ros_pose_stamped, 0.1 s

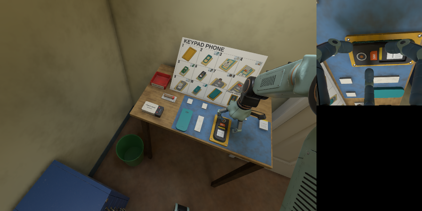R 496 30 52, 1 0 -100, -81 59 -1, 59, tips 0 -38 139, 32 19 139, -32 19 139. Base. Camera 40 235 693, 54 20 -82, 35 -94 0
pose: {position: {x: 0.4963, y: 0.0301, z: 0.0523}, orientation: {x: -0.452, y: 0.892, z: -0.001, w: 0.004}}
gripper: {position: 0.0588}
thumb: {thumb_x: 0.0000, thumb_y: -0.0380, thumb_z: 0.1391}
index: {index_x: 0.0321, index_y: 0.0185, index_z: 0.1387}
middle: {middle_x: -0.0321, middle_y: 0.0186, middle_z: 0.1387}
base: {forward: 0.0000, left: 0.0000, turn_left: 0.000}

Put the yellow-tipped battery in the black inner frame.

pose: {position: {x: 0.5100, y: -0.0080, z: 0.0602}, orientation: {x: -0.408, y: 0.913, z: -0.001, w: 0.004}}
gripper: {position: 0.0590}
thumb: {thumb_x: 0.0000, thumb_y: -0.0375, thumb_z: 0.1390}
index: {index_x: 0.0323, index_y: 0.0187, index_z: 0.1385}
middle: {middle_x: -0.0326, middle_y: 0.0189, middle_z: 0.1388}
base: {forward: 0.0001, left: 0.0000, turn_left: 0.000}
